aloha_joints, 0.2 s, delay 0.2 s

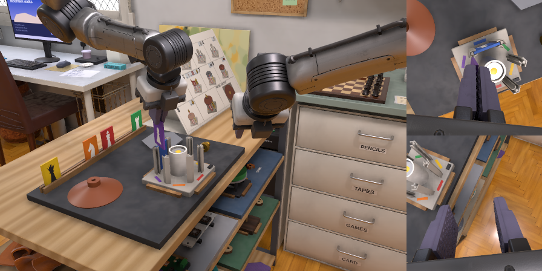R joints 55 36 -124 122 -15 -57 88, 302 -69 208, 50 46 -74, 68 -73 0, 44. L joints 35 31 -96 120 25 -111 -18, 252 149 200, 14 40 -91, 94 -34 0, 3. Torso joints 672. Base. Camera -287 -407 513, 71 56 -43, 61 -79 -2
[0.612, 0.549, -1.668, 2.102, 0.434, -1.929, -0.306, 0.03, 0.959, 0.620, -2.163, 2.129, -0.257, -1.003, 1.535, 0.46, 0.672, 0.000, 0.000, 0.000]

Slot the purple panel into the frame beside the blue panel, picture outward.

[0.604, 0.553, -1.675, 2.085, 0.418, -1.901, -0.307, 0.00, 0.959, 0.620, -2.163, 2.129, -0.257, -1.004, 1.535, 0.46, 0.672, 0.000, 0.000, 0.000]
